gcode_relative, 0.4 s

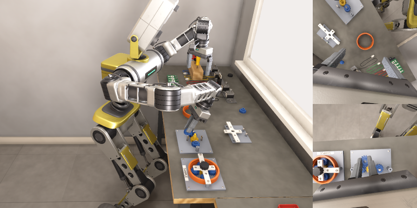R 351 -89 90, -32 -26 -91, -63 77 0, 17. L 290 160 271, 1 0 -100, -92 39 0, 110. Base. Camera 618 -1016 773, -36 78 -51, 90 44 4

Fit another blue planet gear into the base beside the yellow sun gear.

T1 G91 G1 X-3.3 Y11.9 Z-19.9 A0.3 B0.0 C-7.1 S0.0
